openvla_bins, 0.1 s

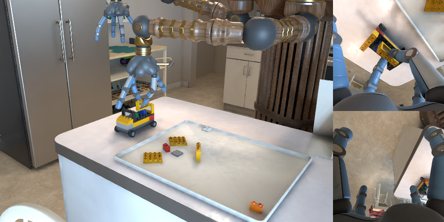R -257 -391 1649, -1 94 35, 37 33 -87, 195, tips 0 -110 179, 109 0 179, 0 109 179, -109 0 179. L -96 -49 1254, -4 93 37, 79 26 -56, 11, tips 0 14 180, 138 0 165, 0 -17 180, -132 0 168. Base. Camera 1439, 1 -94 -35

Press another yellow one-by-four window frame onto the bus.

128 128 128 128 128 128 255 128 128 128 128 128 128 128 128 128 128 128 128 128 134 130 128 128 128 0 128 128 128 128 128 128 128 128 128 128 128 128 128 128 128
